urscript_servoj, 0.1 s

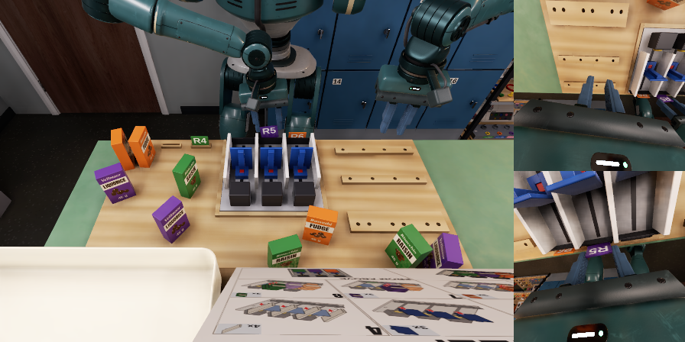R joints 96 7 -109 108 -89 63 -92, 320 61 933, -3 13 -99, 21 -97 -13, 45. L joints 107 71 -103 114 -83 92 -138, 399 329 1043, 0 0 -100, 0 -100 0, 21. Torso joints 436. Base. Camera 903 164 1447, -63 -15 -76, -21 98 -1
servoj([1.6828, 0.1179, -1.9049, 1.8916, -1.5515, 1.1020, -1.6016]) # right
rq_move(151) # right
servoj([1.8732, 1.2436, -1.7904, 1.9892, -1.4533, 1.5976, -2.4029]) # left
rq_move(206) # left
set_torso([0.436])
set_base([0.000, 0.000, 0.0000])

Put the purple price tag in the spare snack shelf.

servoj([1.6755, 0.1309, -1.9103, 1.8913, -1.5579, 1.0921, -1.6153]) # right
rq_move(169) # right
servoj([1.8732, 1.2423, -1.7905, 1.9889, -1.4534, 1.5980, -2.4020]) # left
set_base([0.000, 0.000, 0.0005])
